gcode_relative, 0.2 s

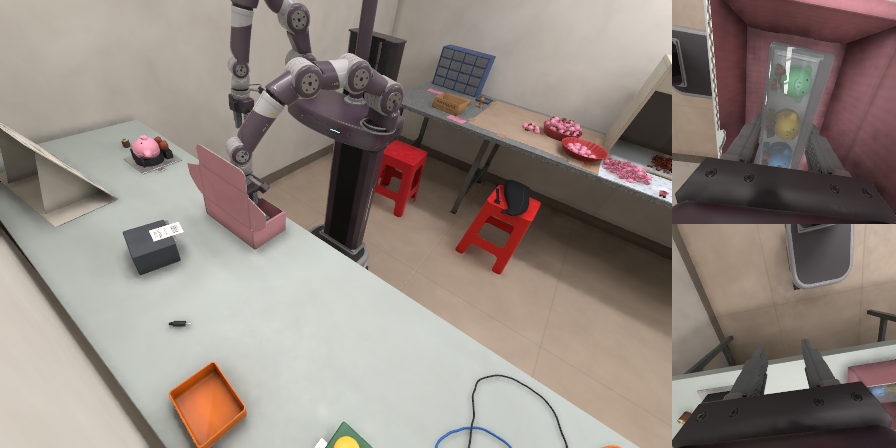R 280 -288 169, 0 0 -100, 0 100 0, 48. L 525 6 52, -1 0 -100, 100 -3 -1, 58. Base. Camera 1021 692 739, -64 -41 -66, -62 78 12

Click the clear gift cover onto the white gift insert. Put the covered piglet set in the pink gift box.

T2 G91 G1 X0.3 Y-0.1 Z-10.9 A0.1 B-0.1 C0.0 S73.1
